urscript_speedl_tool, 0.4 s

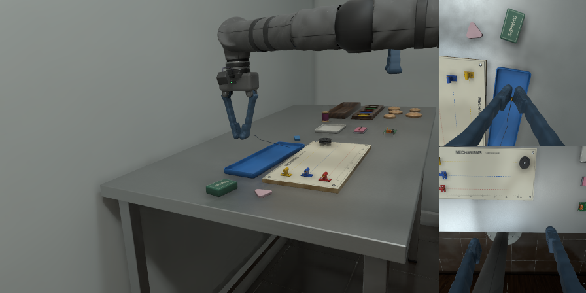R 476 63 1011, 0 100 0, 37 0 93, 124. L 45 208 939, 0 100 -1, -81 0 59, 4. Camera 1181, -2 25 97, 100 6 0

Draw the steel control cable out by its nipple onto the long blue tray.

speedl(in_tool([0.000, 0.000, 0.000, 0.00, 0.00, 0.00]), a=5) # right
rq_move(0) # right
speedl(in_tool([0.003, -0.001, 0.134, 0.00, 0.00, 0.00]), a=5) # left
rq_move(255) # left
